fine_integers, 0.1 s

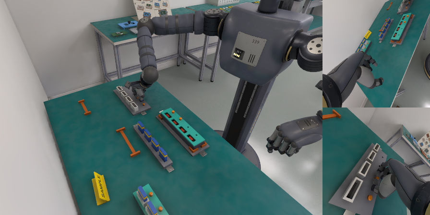R 459 -335 9, 0 0 -100, -13 -99 0, 1, tips 18 34 106, 19 57 108, 6 43 71, -10 40 63, -21 39 56. L 410 317 183, -1 1 -100, -74 67 2, 27, tips 15 -18 124, 15 -76 125, 7 -43 74, -10 -40 66, -21 -39 59. Base. Camera 919 356 646, -51 -57 -64, -75 66 1
45948,-33536,900,31341,-2119,-39,101,1793,3408,10584,1880,5690,10771,648,4328,7068,-954,4001,6267,-2074,3934,5628,40986,31669,18272,12657,-28699,-228,2692,1518,-1774,12412,1511,-7585,12539,666,-4348,7385,-1014,-4007,6598,-2111,-3908,5936,0,0,0

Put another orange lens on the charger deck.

45958,-33532,1789,31339,-2120,-39,15,1841,3717,10444,1948,5324,10578,648,4328,6768,-954,4001,5967,-2117,3935,5506,41002,31672,18259,12658,-28701,-226,2706,1530,-1753,12413,1510,-7567,12537,664,-4348,7394,-1020,-4003,6587,-2160,-3885,5967,5,0,1
